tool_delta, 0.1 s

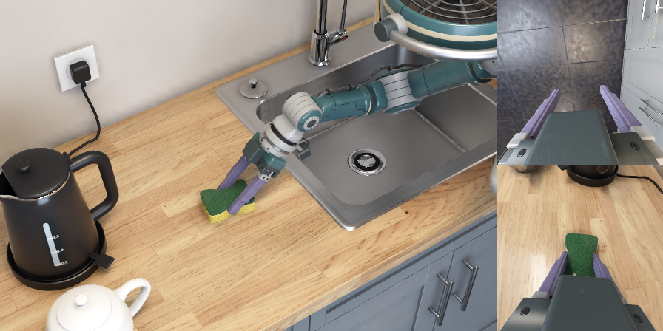R -60 1126 1019, -62 75 -25, -37 0 93, 47. L 392 1154 482, 0 100 0, -54 0 84, 80. Camera 2061, -1 71 70, 100 2 0

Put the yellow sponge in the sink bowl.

R489497495500499500499 L500499500
